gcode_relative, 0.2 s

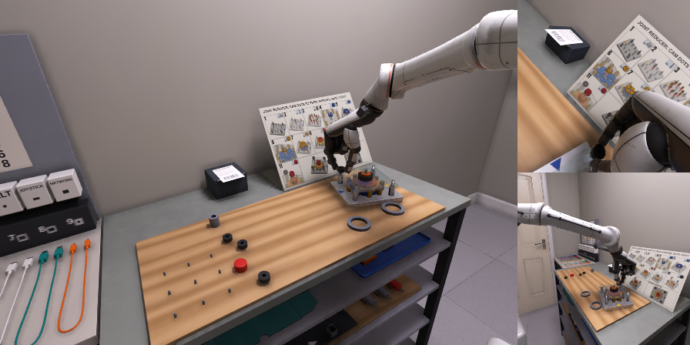R 645 -290 890, -4 -1 -100, 100 1 -4, 11, tips 21 44 177, 22 89 178, 9 63 98, -14 59 88, -31 58 79. Base. Camera 187 414 1257, 71 -56 -42, -65 -76 -8

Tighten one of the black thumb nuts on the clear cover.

G91 G1 X0.0 Y0.0 Z0.0 A0.0 B0.0 C0.0 S15.3
M100 (thumb) -6.9 0.9 0.0
M100 (index) 7.6 -1.1 0.0
